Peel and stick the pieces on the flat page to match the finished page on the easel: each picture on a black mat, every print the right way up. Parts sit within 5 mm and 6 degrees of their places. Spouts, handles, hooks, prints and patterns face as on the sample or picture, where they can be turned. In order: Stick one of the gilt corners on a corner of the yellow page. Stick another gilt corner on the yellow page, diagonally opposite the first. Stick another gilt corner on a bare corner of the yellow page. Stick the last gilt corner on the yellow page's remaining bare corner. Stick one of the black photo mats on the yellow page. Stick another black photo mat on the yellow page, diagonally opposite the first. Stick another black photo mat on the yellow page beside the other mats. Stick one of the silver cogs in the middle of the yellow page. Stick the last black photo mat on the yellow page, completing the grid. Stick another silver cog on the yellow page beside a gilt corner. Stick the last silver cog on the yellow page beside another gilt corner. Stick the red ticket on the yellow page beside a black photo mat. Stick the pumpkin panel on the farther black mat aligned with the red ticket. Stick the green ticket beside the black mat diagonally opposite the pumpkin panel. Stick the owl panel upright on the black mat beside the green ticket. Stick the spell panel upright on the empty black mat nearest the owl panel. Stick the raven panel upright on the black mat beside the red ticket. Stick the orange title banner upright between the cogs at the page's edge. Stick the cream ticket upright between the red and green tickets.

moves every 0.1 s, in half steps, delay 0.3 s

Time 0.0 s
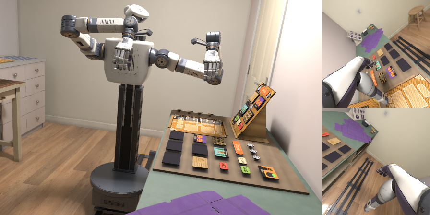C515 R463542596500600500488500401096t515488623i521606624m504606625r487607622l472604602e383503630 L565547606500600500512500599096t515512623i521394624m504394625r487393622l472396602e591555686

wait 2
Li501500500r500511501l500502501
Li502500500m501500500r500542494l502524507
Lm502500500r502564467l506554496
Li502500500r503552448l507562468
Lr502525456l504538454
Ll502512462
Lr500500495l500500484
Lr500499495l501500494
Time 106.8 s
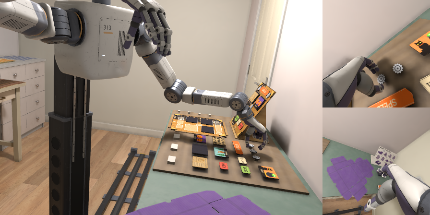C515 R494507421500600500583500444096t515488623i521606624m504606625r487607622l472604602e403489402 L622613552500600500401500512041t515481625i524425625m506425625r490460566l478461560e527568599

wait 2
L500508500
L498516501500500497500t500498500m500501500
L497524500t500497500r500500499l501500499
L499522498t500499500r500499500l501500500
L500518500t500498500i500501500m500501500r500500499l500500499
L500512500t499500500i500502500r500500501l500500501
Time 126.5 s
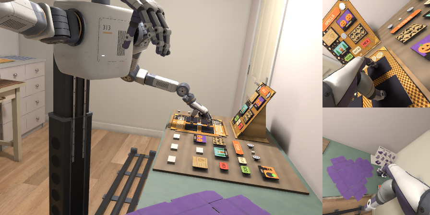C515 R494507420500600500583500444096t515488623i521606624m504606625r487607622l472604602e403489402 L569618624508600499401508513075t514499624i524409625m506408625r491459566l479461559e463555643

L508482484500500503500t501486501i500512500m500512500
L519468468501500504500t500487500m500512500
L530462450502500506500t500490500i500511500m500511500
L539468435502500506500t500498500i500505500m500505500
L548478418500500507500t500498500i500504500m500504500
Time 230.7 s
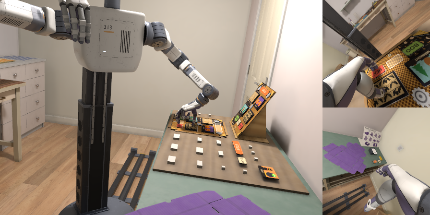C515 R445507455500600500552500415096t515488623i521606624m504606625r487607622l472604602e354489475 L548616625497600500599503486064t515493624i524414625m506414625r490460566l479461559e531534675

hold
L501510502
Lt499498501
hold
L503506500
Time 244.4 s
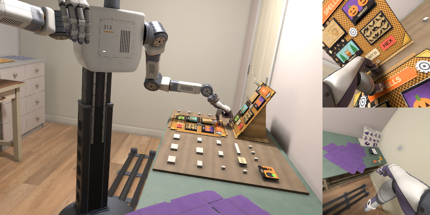C515 R445507454500600500552500415096t515488623i521606624m504606625r487607622l472604602e354489475 L607618644511599498402511513035t518477624i524428625m506427625r490460566l479461559e497568658

L497508490t494503500
L493506455
L490508430t497504500
L486508412
L486508405t504504501
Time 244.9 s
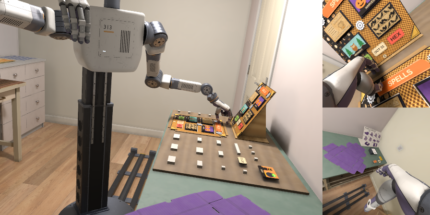C515 R445507455500600500552500415096t515488623i521606624m504606625r487607622l472604602e354489475 L607618650511599499402511513034t512476624i524428625m506427625r490460566l479461559e497564662

L487506404t507503501
L488508411t508503501
L491508432t508502501
L493508450t509502501e496514478
L495508474t508502501e498504494
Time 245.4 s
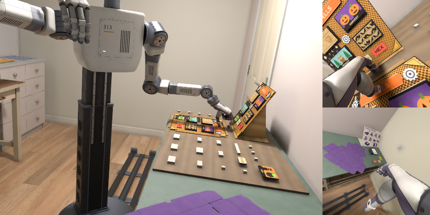C515 R445507455500600500552500415096t515488623i521606624m504606625r487607622l472604602e354489475 L605618630511599499402511513037t510479624i524428625m506427625r490460566l479461559e496572653

L496508488t508502501
Lt507501501
hold
hold
L498502494
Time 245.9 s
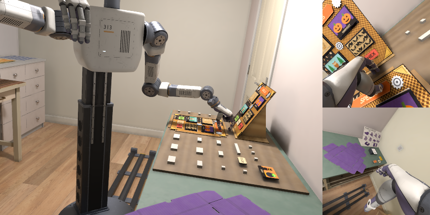C515 R445507455500600500552500415096t515488623i521606624m504606625r487607622l472604602e354489475 L604618622511599499402511513037t515479624i524428625m506427625r490460566l479461559e496575649

L497494490500498503500t503504501i500498500m500498500
L493482475501498504500
L489470456500500507500t498502500
L481464429502500509500t496499499
L477468407502500509500t496499499
L477480390502500509500t497499499
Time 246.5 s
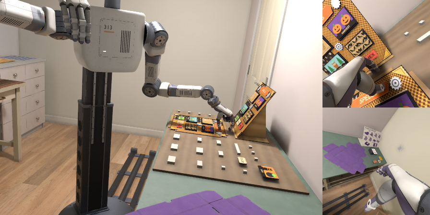C515 R445507455500600500552500415096t515488623i521606624m504606625r487607622l472604602e354489475 L603617620509600499401510513041t520482625i524426625m506426625r490460566l479461559e496575648

L478490381502500509500e526524442
L480496377500500507500t499500500e537516457
L483500375499500506500e541514454
L488502378500500503500
L491502376
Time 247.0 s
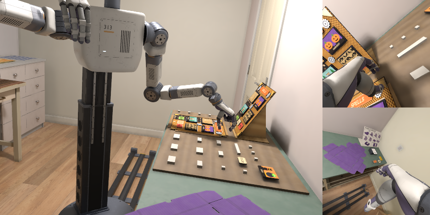C515 R445507455500600500552500415096t515488623i521606624m504606625r487607622l472604602e354489475 L598610597503600500401503513041t515481624i524426625m506425625r490460566l479461559e500580637

L497500374e534514416
L503500372e549506425
L511500376e558498431
L515500381e552496420
L518500381e543492407
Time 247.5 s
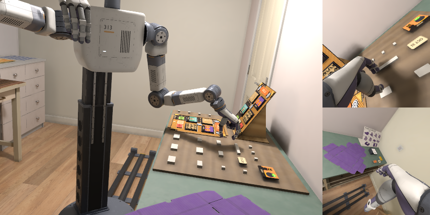C515 R445507455500600500552500415096t515488623i521606624m504606625r487607622l472604602e354489475 L595610567500600500401500513041t515481624i524426625m506425625r490460566l479461559e509584621

L519502383e536488402
L517506394e537484419
L516512412e543480447
L514514442e535484471
L509514466
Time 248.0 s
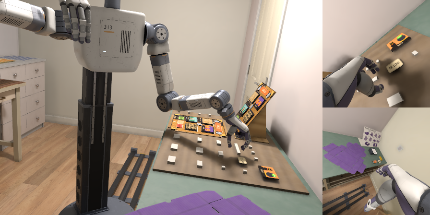C515 R445507455500600500552500415096t515488623i521606624m504606625r487607622l472604602e354489475 L599611538500600500401500513041t515481624i524426625m506425625r490460566l479461559e521583601

L502510486
hold
hold
hold
hold
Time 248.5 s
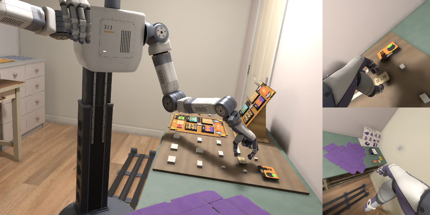C515 R445507455500600500552500415096t515488623i521606624m504606625r487607622l472604602e354489475 L601613524500600500401500513041t515481624i524426625m506425625r490460566l479461559e527580592

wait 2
L500508500
L500516500t500499500i500501500m500501500
L500524500t500498500
L500522500t500499500
L500518500t500498500i500501500m500501500
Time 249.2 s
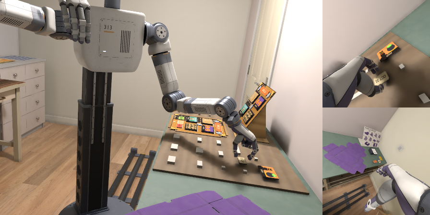C515 R445507455500600500552500415096t515488623i521606624m504606625r487607622l472604602e354489475 L601614524500600500401500513041t515481624i524426625m506425625r490460566l479461559e527580593

L500512500t500499500
hold
hold
hold
Lt500498500i500501500m500501500
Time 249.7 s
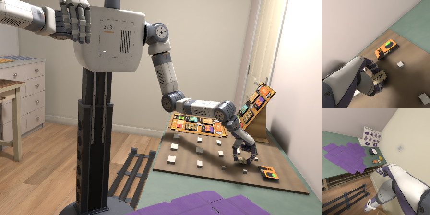C515 R445507455500600500552500415096t515488623i521606624m504606625r487607622l472604602e354489475 L601619524500600500401500513038t515479624i524427625m506427625r490460566l479461559e526580593

Lr500500499l500500499
Li500501500r500499500l501500500
Lt500499500i500502500m500501500r500500499
Lt500498500i500501500r500500501l500500501
Li500501500m500501500r500500499l500500499
L497500500i500501500r500500501l500500501
L493500500m500501500
L491500502l500500501
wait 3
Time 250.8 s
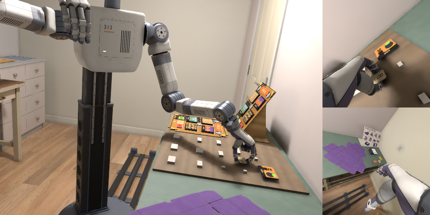C515 R445507455500600500552500415096t515488623i521606624m504606625r487607622l472604602e354489475 L601619524500600500401500513033t515476624i524429626m506429625r490460566l479461560e526580593

Lt500498500i500501500m500501500
Lr500500499l500500499
Lr500500498l500500498
Li500502500m500501500
Lt500498500
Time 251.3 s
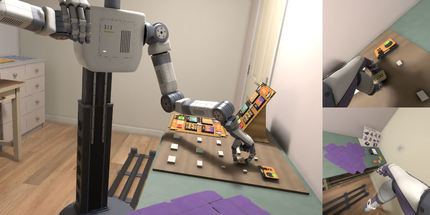C515 R445507455500600500552500415096t515488623i521606624m504606625r487607622l472604602e354489475 L600619524500600500401500513031t516476624i524430626m506430625r490460566l479461560e525581593

Lm500502500
hold
Lt500497499
L498494501
L496486505502504499500
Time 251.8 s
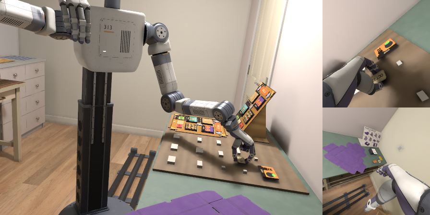C515 R445507455500600500552500415096t515488623i521606624m504606625r487607622l472604602e354489475 L600619524500600500401500513030t516475625i524431626m506430626r490460564l478461558e525581593

L492476516502512499500
L486468528500522500500
L479466546498534501500
L474470562498546501500
L466482578501556502500
